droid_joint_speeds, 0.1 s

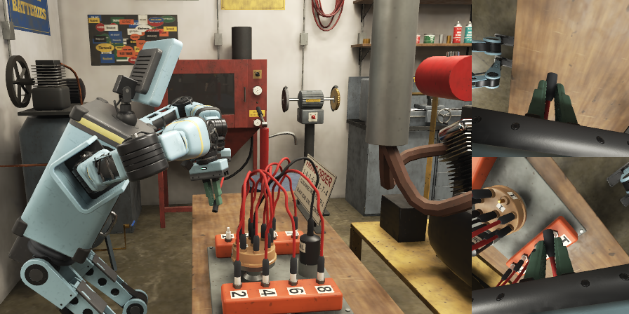R joints 152 58 -105 130 99 -92 9, 419 -266 998, 18 -11 -98, -85 49 -21, 14. L joints 146 43 -110 118 105 -80 -19, 444 185 943, 0 1 -100, 100 1 0, 14. Torso joints 364. Base. Camera 374 -1489 1407, 9 97 -22, 100 -9 -1

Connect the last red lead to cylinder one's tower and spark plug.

[-0.15, 0.78, 0.35, 0.12, -0.12, 0.21, -0.16, 1.00, -0.14, -0.26, 0.27, -0.10, 0.16, 0.50, 0.18, 1.00, -0.005, 0.000, 0.000, 0.00]
